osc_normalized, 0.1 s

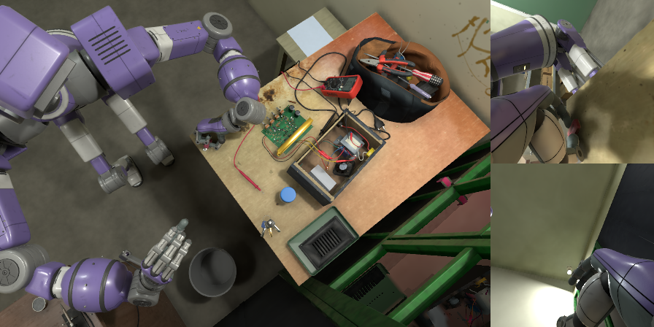R 560 102 378, -30 91 28, 26 -21 94, 52, tips 14 14 124, 21 80 126, 4 80 125, -12 81 122. L 333 262 2, 31 -53 -79, 86 51 0, 4, tips 18 -33 106, 19 -60 108, 6 -44 69, -10 -40 61. Camera 648 189 1001, -19 14 -97, 57 82 1

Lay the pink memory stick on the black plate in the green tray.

[0.000, 0.000, 0.000, 0.000, 0.000, 0.000, -0.07, 0.000, 0.000, 0.000, 0.000, 0.000, 0.000, 0.000, 0.000, 0.000, 0.000, 0.000, 0.000, 0.000, 0.000, 0.012, 0.000, 0.000, 0.000, 1.00, 0.000, 0.000, 0.000, 0.000, 0.000, 0.000, 0.000, 0.000, -0.006, 0.000, -0.003, -0.006]
